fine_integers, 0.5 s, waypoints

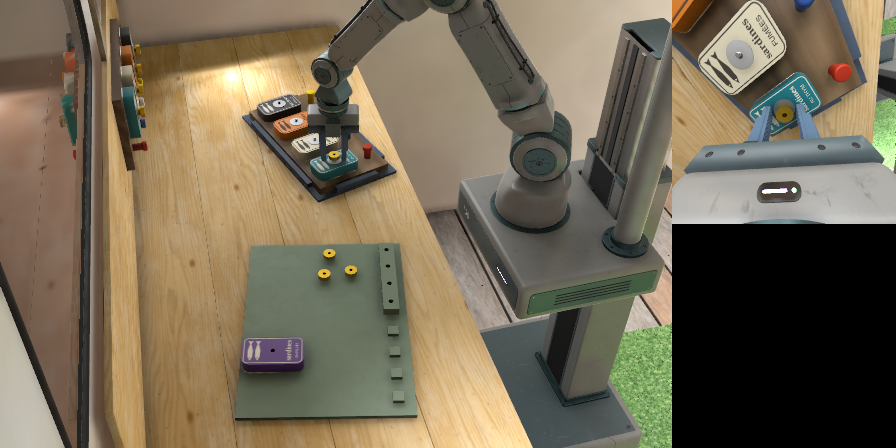R 425 -273 67, 0 0 -100, -97 25 0, 34. Base. Camera 767 1180 1174, -17 -73 -66, -97 24 -1
42497,-27252,6718,-19278,24782,65,3449,0,0,0

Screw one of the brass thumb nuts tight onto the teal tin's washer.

42468,-27272,6728,-19349,24721,38,3049,8,0,9
